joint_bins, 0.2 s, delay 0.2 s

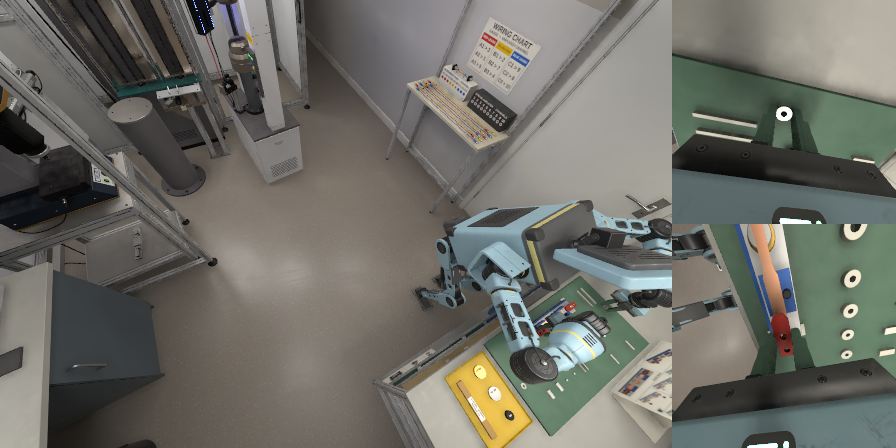R joints 133 38 -93 132 100 -88 3, 365 -129 910, 0 -1 -100, 100 0 0, 22. L joints 132 62 -106 118 -88 81 -35, 456 300 847, 0 -2 -100, 100 1 0, 21. Torso joints 341. Base. Camera 24 -1031 1997, -42 26 -87, 46 89 5

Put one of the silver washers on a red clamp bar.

125 128 126 129 123 130 129 1 134 127 134 130 136 136 131 0 128 128 128 128
